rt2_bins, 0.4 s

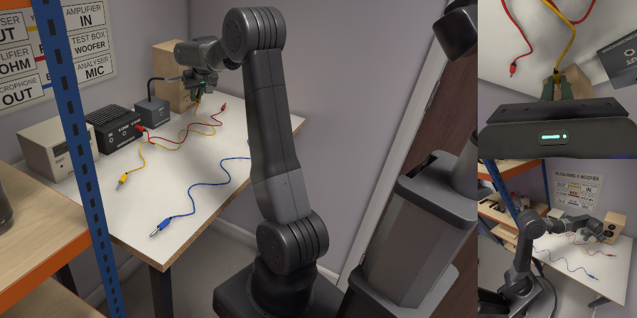R 700 -198 78, 45 -13 -88, 27 96 0, 13. Camera -209 439 573, 59 -57 -56, -66 -75 7

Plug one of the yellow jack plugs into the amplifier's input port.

0 98 190 157 129 127 159 254
